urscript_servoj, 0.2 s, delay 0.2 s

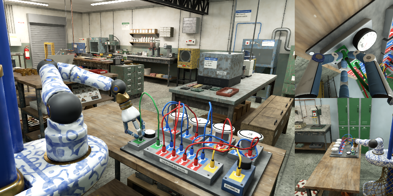R joints -79 74 -87 139 80 52 3, 405 -31 922, 20 -37 -91, 45 -79 42, 14, tips 0 -12 142, 13 11 145, -12 8 146. Torso joints 573. Base. Camera -281 -651 1363, 74 62 -26, 65 -76 3
servoj([-1.3714, 1.2944, -1.5142, 2.4190, 1.4006, 0.8995, 0.0470])
rq_move(230)
set_thumb([0.000, -0.012, 0.142])
set_index([0.013, 0.011, 0.145])
set_middle([-0.012, 0.008, 0.146])
set_torso([0.573])
set_base([0.000, 0.000, 0.0000])

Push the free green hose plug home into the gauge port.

servoj([-1.3132, 1.1612, -1.5977, 2.3731, 1.2478, 1.0596, 0.0403])
rq_move(199)
set_thumb([0.000, -0.023, 0.145])
set_index([0.021, 0.014, 0.145])
set_middle([-0.022, 0.014, 0.145])
